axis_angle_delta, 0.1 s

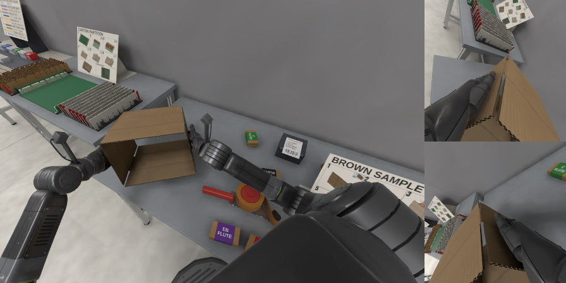R 507 -163 211, 70 66 -26, 51 -73 -46, 22, tips 55 104 74, 25 133 108, 5 148 107, -16 137 106, -36 117 92. L 564 -7 210, 7 -96 -25, -86 -19 47, 26, tips 56 -104 74, 27 -141 100, 4 -148 107, -16 -136 106, -37 -117 92. Base. Head -32 46. Camera 66 -43 669, 58 -37 -73, -53 -85 1

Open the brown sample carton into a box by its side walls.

right position: 0.3 -1.0 2.5; rotation: 0.33 0.86 0.39 13.9; gripper: 2.2; index: 0.2 0.1 -0.2; middle: 0.0 0.0 0.0; ring: 0.2 -0.1 0.0; little: 0.0 -0.3 0.3
left position: -1.0 -1.5 2.5; rotation: 0.26 0.93 0.27 13.0; gripper: 2.4; thumb: 0.0 0.0 0.0; index: -0.2 0.4 0.4; middle: 0.0 0.1 0.1; ring: 0.3 1.3 0.9; little: 0.1 0.2 0.2
base: 0.0 0.0 0.0
head: 0.1 0.0
